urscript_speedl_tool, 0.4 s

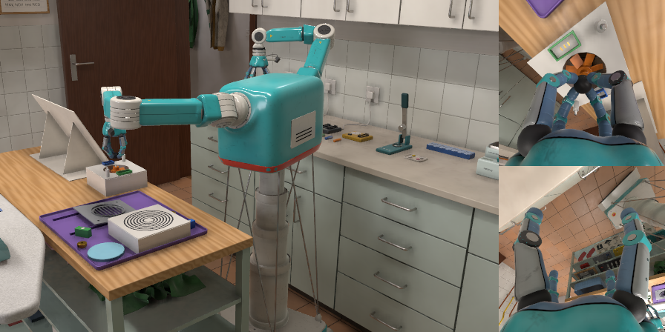R 49 422 2456, 0 100 0, -54 0 -84, 126, tips 0 -73 123, 72 0 123, 0 72 123, -72 0 123. L -476 584 1841, 1 100 0, -61 1 -79, 20, tips 0 19 121, 17 0 122, 0 -15 122, -16 0 123. Base. Camera 710, 0 32 95, 100 -1 0

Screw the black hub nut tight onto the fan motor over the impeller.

speedl(in_tool([0.000, 0.000, 0.000, 0.00, 0.00, 0.00]), a=5) # right
rq_move(0) # right
set_thumb([0.000, 0.000, 0.000]) # right
set_index([0.000, 0.000, 0.000]) # right
set_middle([0.000, 0.000, 0.000]) # right
set_ring([0.000, 0.000, 0.000]) # right
speedl(in_tool([-0.027, -0.011, -0.001, -0.01, -0.01, -0.15]), a=5) # left
rq_move(244) # left
set_thumb([0.000, 0.000, 0.000]) # left
set_index([-0.002, 0.000, -0.002]) # left
set_middle([0.000, 0.000, 0.000]) # left
set_ring([0.000, 0.000, 0.000]) # left
set_base([0.000, 0.000, 0.000])
